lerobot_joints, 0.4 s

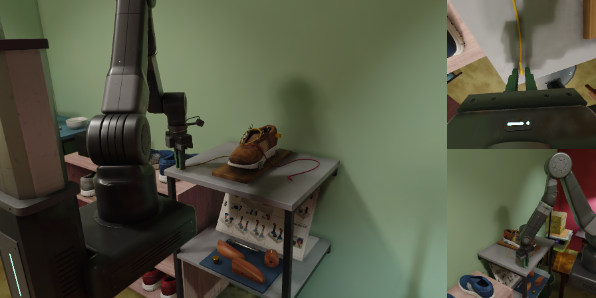R joints -33 43 107 0 29 52, 425 156 816, 0 -1 -100, -33 -95 1, 14. Torso joints 451. Base. Camera -422 -623 1253, 78 54 -32, 57 -82 -3
{"j1.pos": -32.7, "j2.pos": 43.4, "j3.pos": 107.5, "j4.pos": -0.5, "j5.pos": 29.4, "j6.pos": 52.2, "grip.pos": 12, "t1.pos": 451.0, "forward.pos": 0.0, "left.pos": 0.0, "turn_left.pos": 0.0}

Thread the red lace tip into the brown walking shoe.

{"j1.pos": -32.1, "j2.pos": 42.6, "j3.pos": 107.4, "j4.pos": 0.0, "j5.pos": 30.1, "j6.pos": 51.2, "grip.pos": 18, "t1.pos": 451.1, "forward.pos": 0.1, "left.pos": -0.1, "turn_left.pos": 0.0}
